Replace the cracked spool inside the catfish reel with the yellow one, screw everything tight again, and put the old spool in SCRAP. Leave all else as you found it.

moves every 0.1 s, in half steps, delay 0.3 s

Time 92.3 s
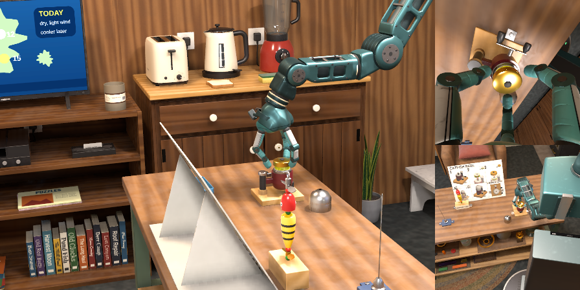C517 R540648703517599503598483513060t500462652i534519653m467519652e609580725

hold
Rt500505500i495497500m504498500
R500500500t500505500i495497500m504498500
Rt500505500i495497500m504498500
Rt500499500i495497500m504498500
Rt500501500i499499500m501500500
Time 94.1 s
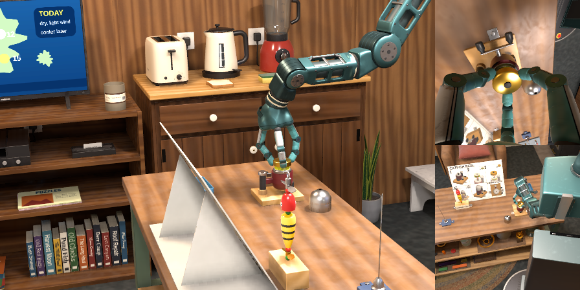C517 R540648703514598490579482441043t500470652i525514652m474515652e606577722

R502500500500618498500
R502500500500618498500
R500498500500618498500
R500498500500618500500
R500500500500618500500
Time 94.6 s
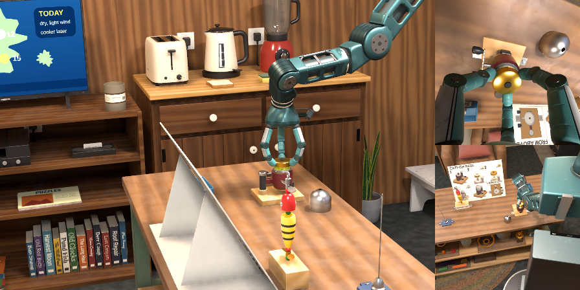C517 R540648703497598482488482402042t500470652i525514652m474515652e599571719

R500500500498618500500
R500500500498618500500
R500500500498618500500
R498500500500618500500
R498500500500618500500
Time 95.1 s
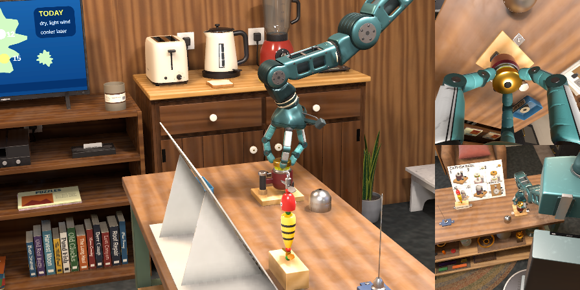C517 R540648702484598494409483462042t500470652i525514652m474515652e592565719

R498500500498618502500i486493495m514493495
R498500500498620502500
R498500502500620502500i486493494m514493494
R498500502500618502500i485493494m514494494
R498500502500618504500t500511496i485493494m513494495
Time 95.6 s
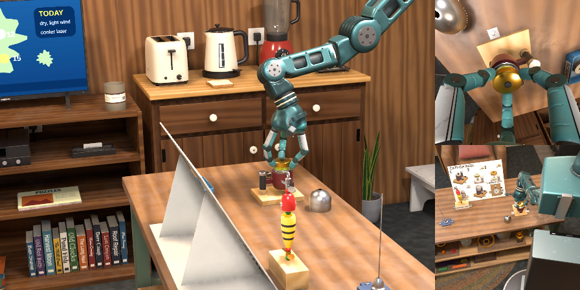C517 R540648702486599510416483551042t500470652i525514652m474515652e594568723

R498500502500618504500i485493494m513494495
R498500502500620502500i485493494m514494495
R498500502500620502500i485493494m514494495
R498500502502614502500i485493494m513494495
R500500502502594504500i486493494m514494494
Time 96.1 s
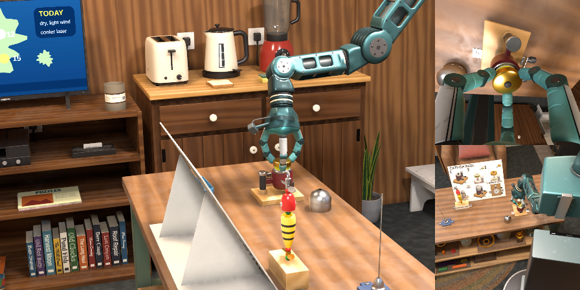C517 R540648702503598517513482598042t500470652i525514652m474515652e603576726

R500500502502568504500i486493494m514494494
R500500500500536502500i486493495m514494495
Ri486493495m514494495
R500498500502502502500i486493495m514494495
R500500500502500502500i486493495m514494495
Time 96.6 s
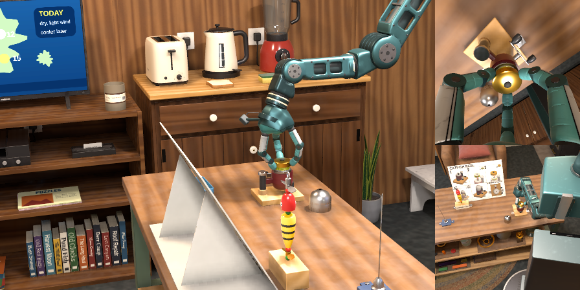C517 R540648703515598509584482552042t500470652i525514652m474515652e608579726

Ri486493494m514494494
Rt500509497i489495496m511496496
Rt500503499i496498499m504498499
Rt500499500i501500500m499500500
R500500500500498500500t500499500i501501500
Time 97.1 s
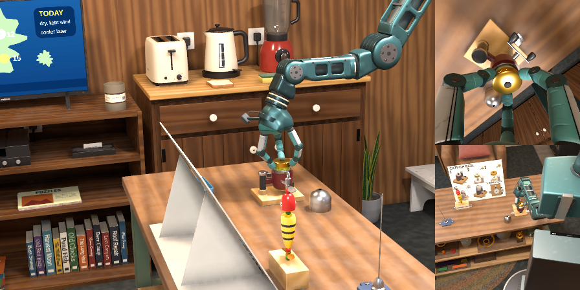C517 R539648702515598508587483547042t500470652i525514652m474515652e609580726

Rt500498500i501501500m499501500
R500500500500496500500t500498500i502501500m498501500
R500500500500490500500t500494500i506504500m495503500
R500498500500468500500m495503500
R500498500500442500500
R500500498500414500500
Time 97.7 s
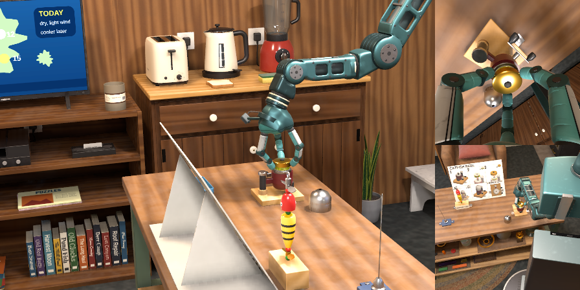C517 R540648702515599508586483548048t500467652i527516653m472516652e609580726

R502500498500394500500
R502500498500384500500
R500498500500382500500
R502500500498384500500
R502500500498384500500
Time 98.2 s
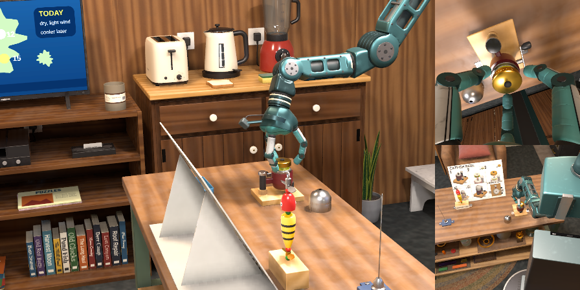C517 R540648702508598516545482587059t500462652i533519653m467519652e606578726

R502500502500382498500
R500498502500382498500
R500498500500384500500
R502500502500384500500
R502500502500384500500
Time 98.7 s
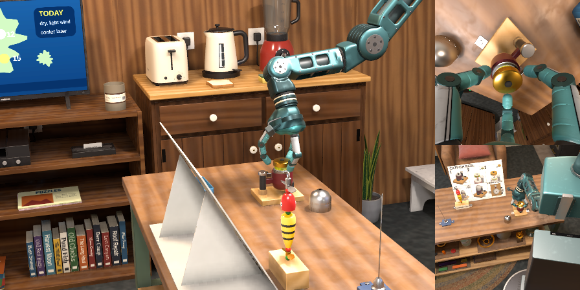C517 R540648703490598515447482583059t500462652i533519653m467519652e598572725

R500498502500384500500
R500500502502384500500
R500500500502384500500
R500500500502384500500
R498500500500382500500
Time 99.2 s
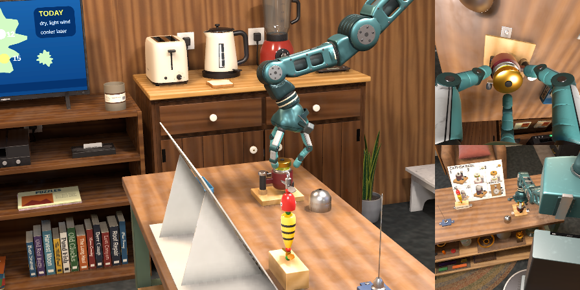C517 R540648703482598499402482496059t500462652i533519653m467519652e592566721

R498500502500382500500
R498498502502384500500
R500500500502384500500
R498500498500384500500
R498500500500382500500
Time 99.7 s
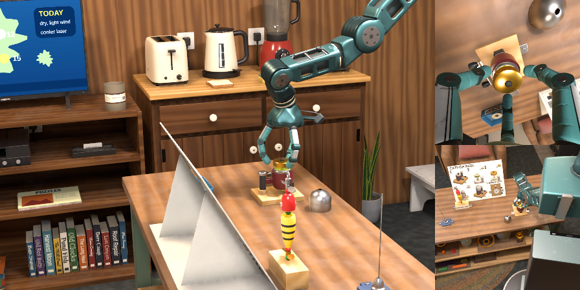C517 R539648703490598485445482418059t500462652i533519653m467519652e595568718

R498500500500384502500
R500500500500384502500
R500500498500384500500
R500500498500384500500
R500500498500388502500
